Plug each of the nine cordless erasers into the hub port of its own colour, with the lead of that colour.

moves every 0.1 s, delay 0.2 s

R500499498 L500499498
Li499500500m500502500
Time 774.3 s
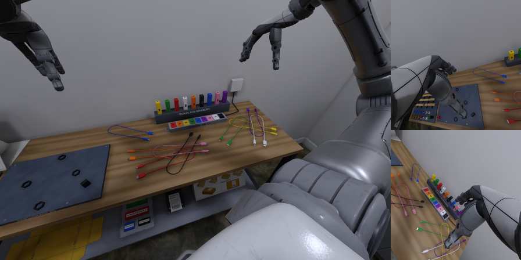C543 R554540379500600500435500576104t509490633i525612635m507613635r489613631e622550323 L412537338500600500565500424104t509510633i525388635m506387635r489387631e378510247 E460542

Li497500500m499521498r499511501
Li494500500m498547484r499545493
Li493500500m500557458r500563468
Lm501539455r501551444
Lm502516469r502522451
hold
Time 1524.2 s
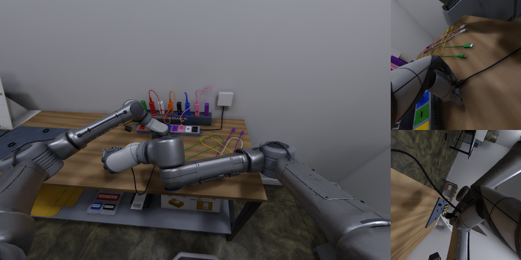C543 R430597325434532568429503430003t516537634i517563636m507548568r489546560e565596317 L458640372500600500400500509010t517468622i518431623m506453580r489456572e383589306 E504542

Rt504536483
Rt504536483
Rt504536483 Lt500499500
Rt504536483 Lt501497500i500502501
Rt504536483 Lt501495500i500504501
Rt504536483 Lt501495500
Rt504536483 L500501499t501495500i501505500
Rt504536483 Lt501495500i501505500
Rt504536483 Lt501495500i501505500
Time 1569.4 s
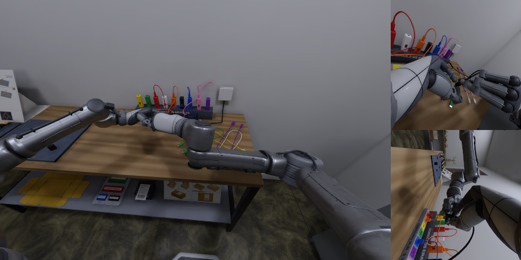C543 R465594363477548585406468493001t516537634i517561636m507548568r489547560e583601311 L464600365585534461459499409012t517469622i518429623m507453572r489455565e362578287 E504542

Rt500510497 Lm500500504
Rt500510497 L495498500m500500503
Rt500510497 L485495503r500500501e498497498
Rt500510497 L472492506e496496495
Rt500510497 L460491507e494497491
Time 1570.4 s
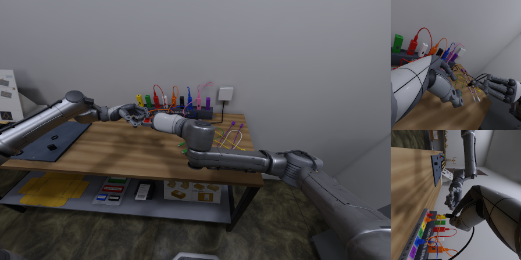C543 R465594363477548585406468493001t516537634i517561636m507548568r489547560e583601311 L440597368586535462459500409014t516470622i518428623m507453580r489456571e358576281 E504542

Rt500510497 L449497501e499497500
R503496503499500499500t500510497 L449497501e500496501
R507490510498499497500t500510497 L450497501e501495503
R511486523497499495500t500510497 L450497501
R513487539496498493500t500511497i502489496 L449497500
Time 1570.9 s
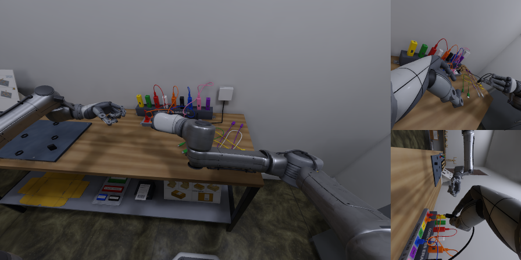C543 R466593364478549584405469493001t516537634i517561636m507548568r489547560e585598313 L413595370586534462459500409014t516471622i518428623m507453580r489456571e357574279 E504542

R513489551496498492500t500512496i502488495 L454498500
R513491556495497492500t500513496i502487495 L464499500
R512493556495498492500t501516494i503485494 L477499499
R512495556496498492500t501518493i503483493
R511497556496498493500t501520493i503481492 L499499498
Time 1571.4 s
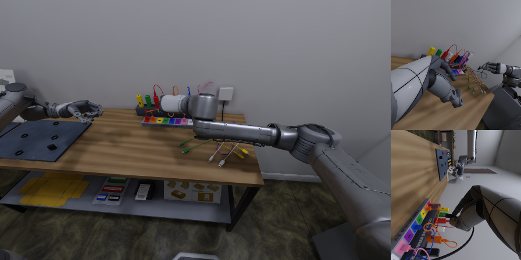C543 R472589387481557580402481491001t516537634i517560635m507548568r489547560e587572322 L391595370586534462459500409014t516471622i518428623m507453580r489456571e358573283 E504542

R510499556495498493500t501522492i504478491
R509501552496498493500t501522492
R508501546497499494500t501521492
R509501541498499494500t501521492e456467504 L501498498
R507502536498499494500t501522492e457502505
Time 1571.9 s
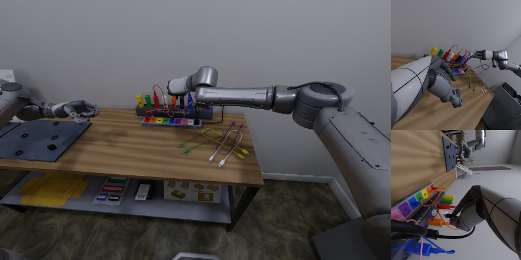C543 R477589417487566574401493488000t517538634i517560635m507548568r489547560e574543327 L389595370585534461459499409014t516471622i518428623m507453580r489456571e359573283 E504542

R504508531497499495500t502522492i504477490
R504514526497499496500t502522492
R503514518498499497500t502522492
R502511509t502522492
R501505502t502520493i501480491 L501498498
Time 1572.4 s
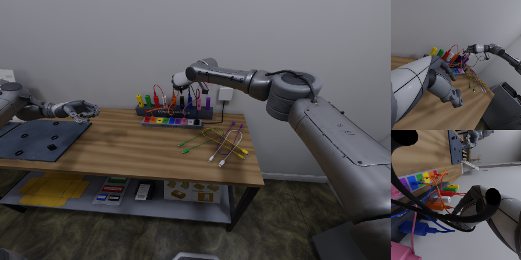C543 R479593433490569571401500486000t517538634i520560636m507548568r489547560e555549328 L389595370585534461459499409014t516471622i518428623m507453580r489456571e359572283 E504542

Rt501513496i499486495
Rt501510497i499489496m500501500
R502499497t501510497
Rt501511497
Rt501511497
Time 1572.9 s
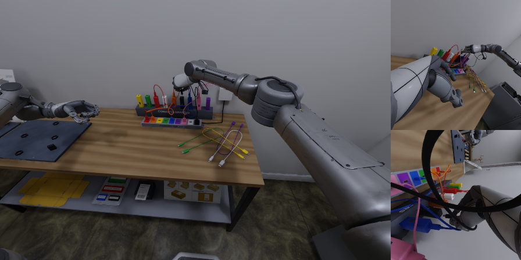C543 R479595435490569571401500486001t516537634i517560636m507549568r489547560e552550328 L389595370585534461459499409014t516471622i518428623m507453580r489456571e359572283 E504542

hold
hold
R502498495
hold
hold
R501498497500500500500
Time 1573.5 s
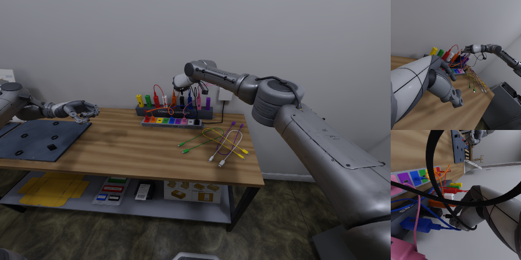C543 R480595434491569571401501486001t516537634i518560636m507549568r489547560e554550328 L389595370585534461459499409014t516471622i518428623m507453580r489456571e359572283 E504542

hold
hold
R500500497499502502500
R498502496499504504500
R498503496499504503500
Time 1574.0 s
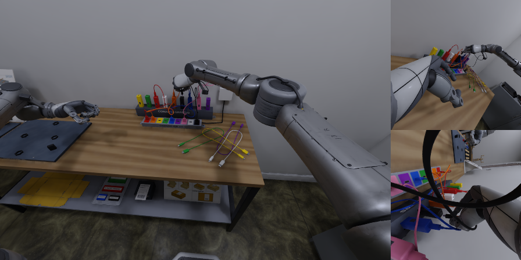C543 R479595434491570571401500487001t516537634i518560636m507549568r489547560e553550328 L389595370585534461459499409014t516471622i518428623m507453580r489456571e359572283 E504542

R500503497
R501502497500500501500
R502502497
R502503497
R502504497
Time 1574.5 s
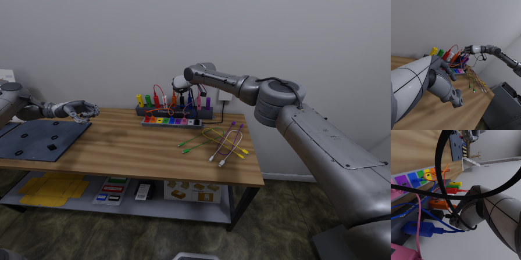C543 R479597434491570571401496490001t516537634i518560636m507549568r489547560e554551328 L389595370585534461459499409014t516471622i518428623m507453580r489456571e359572283 E504542

R501504497t501512497
Rt501514496i502486495
Rt502517495i503483494
Rt502519493i504481492
Rt502522492i504478491
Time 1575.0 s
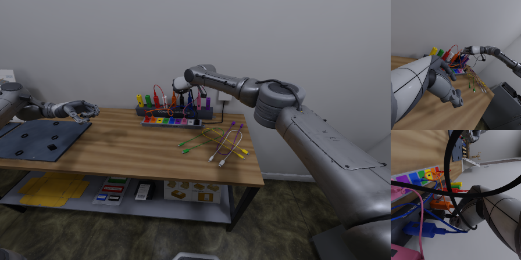C543 R479598434491570571401496490001t516538634i517560636m507549568r489547560e554552328 L389595370585534461459499409014t516471622i518428623m507453580r489456571e359573283 E504542

Rt502524491i502476489
Rt503523491i502476489
Rt503527489i504472487
R502502498t504531486i506468483
R502503498t504532486
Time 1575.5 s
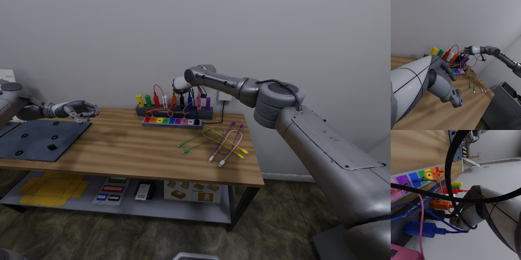C543 R479598434491570571401496490000t517538634i518560636m507549568r489547560e554552328 L389595370585534461459499409014t516471622i518428623m507453580r489456571e359573283 E504542

R502505497t504532486
R502507497t504532486i507468483
R503508498t504533485
R502509499t504533485
R502509499t504532485
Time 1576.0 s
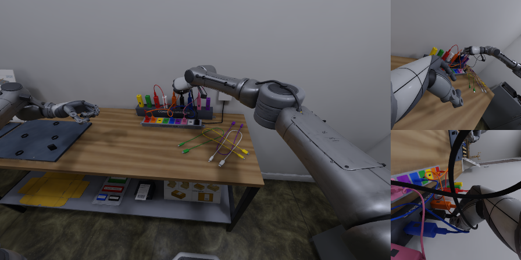C543 R479599434491570571401496490000t517538634i517560636m507549568r489547560e554553329 L389595370585534461459500409014t516471622i518428623m507453580r489456571e359573284 E504542

R502509498t504532486i507467483
Rt504532486
Rt504532486
R501506498t504532486
R500504498t504532486
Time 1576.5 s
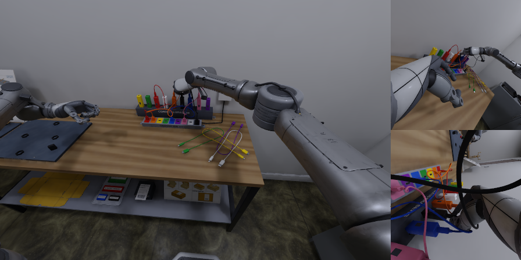C543 R479600435490569571401496490000t517539634i517560636m507549568r489547560e554554329 L389595370585535461459500409014t516471622i518428623m507453580r489456571e359573284 E504542

Rt504532486
Rt504532486
R502504497t504532486
Rt504532486
Rt504532486
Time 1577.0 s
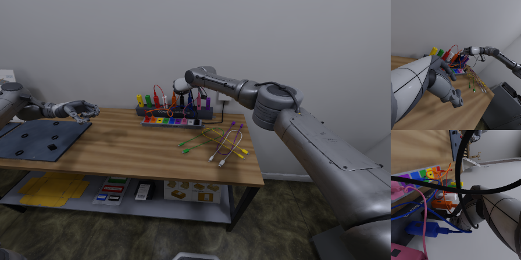C543 R479600435490570571401496490000t517539634i517560636m507549568r489547560e554554329 L389595370585534461459500409014t516471622i518428623m507453580r489456571e359573284 E504542

Rt504532486
Rt504532486
Rt504532486i507467483
R501502497t502523491i504477489m500500502r500499503
R500499496t500505498i501496497m500498507r500497507
R500499496t499493500i499510499m500499508r500498506
Rt499490500i498511499m500499509r500498507
R501497496t498490500i498511500r500499506
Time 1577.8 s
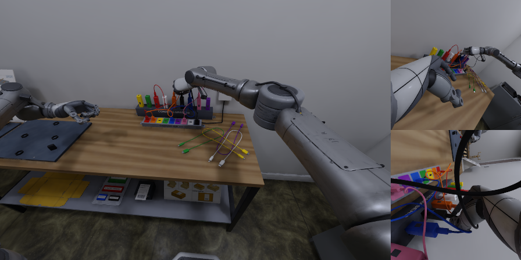C543 R479599434491570571401496490000t517538634i518562635m507548573r489545565e555553328 L389595370585534461459499409014t516471622i518428623m507453580r489456571e359573283 E504542

R501496495t499495500i498508500m500499504
R502494494t500499500i499503500
R502493493i500499501e503492500
R502488488e509486501
R502484482498500500500i500498500
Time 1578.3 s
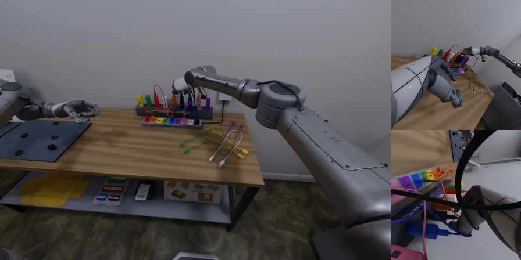C543 R479599433491570571401496490015t515529634i516574635m507547581r489543572e557551328 L389595370585534461459499409014t516471622i518428623m507453580r489456571e359572283 E504542

R503477477493500499500
R503472474487500498500
R501471475484500498500t500501500
R500475477483500498500
R499479481485500498500
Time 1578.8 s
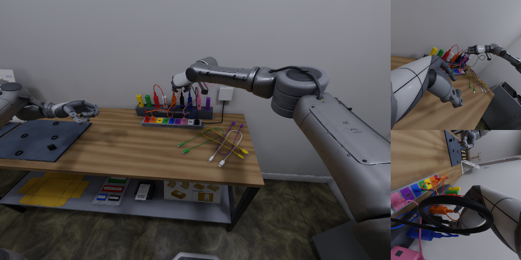C543 R480588422492580560400497491014t515529634i516572635m507547581r489543572e563539328 L389595370585534461459499409014t516471622i518428623m507453580r489456571e358572283 E504542

R499483484488500499500
R498487487491500499500
R499490490493500499500
R500493494
hold
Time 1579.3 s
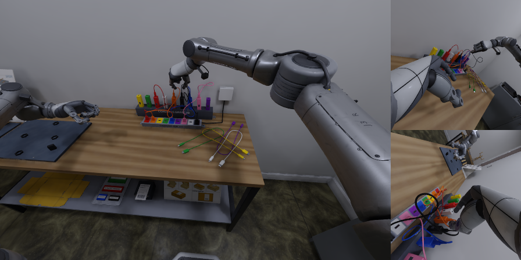C543 R479581415494589545400498492013t515530634i516572635m507547581r489543572e559534327 L389595370585534461459499409014t516471622i518428623m507453580r489456571e359572283 E504542

hold
hold
hold
hold
R501499499
